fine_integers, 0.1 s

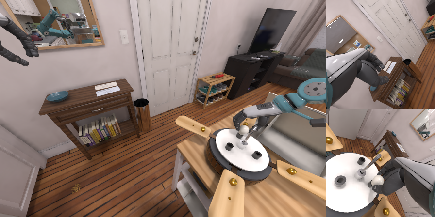R 477 -345 188, 0 -1 -100, 40 92 -1, 28, tips 15 26 124, 21 70 125, 4 68 125. L 507 389 466, 34 1 -94, -94 -5 -34, 26, tips 15 -26 124, 21 -68 125, 5 -68 125. Base. Head 0 39. Camera 173 0 545, 78 0 -63, 0 -100 0
47736,-34545,18843,-6418,-30729,155,2819,1463,2567,12417,2097,6964,12538,363,6809,12517,50695,38856,46552,-20816,19774,-3573,2641,1512,-2635,12417,2142,-6762,12497,461,-6789,12527,0,0,0,5,6806

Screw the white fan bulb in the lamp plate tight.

47750,-34552,18828,-12936,-28654,-17,1311,1580,3564,12158,2027,6082,12347,390,6524,12391,50702,38851,46585,-20814,19768,-3563,2617,1491,-2614,12418,2140,-6822,12499,454,-6739,12523,22,6,-2,-10,6822
